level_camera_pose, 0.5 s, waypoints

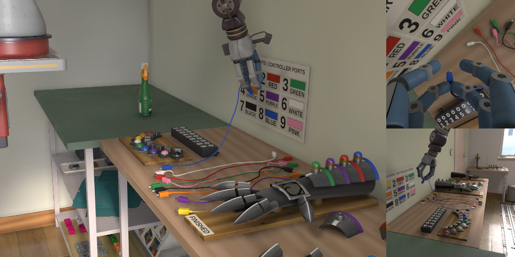R 179 235 1372, 35 91 21, -24 30 -92, 26, tips 18 -21 147, 18 21 147, -18 6 144, -18 -8 144. Base. Camera 451, 0 26 96, 100 -1 0
R545559593535591521476530408026t500500500i500500500m500500500r500500500 B500500500

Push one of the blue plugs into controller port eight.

R531568593498598522481521404026m500488494r500510495
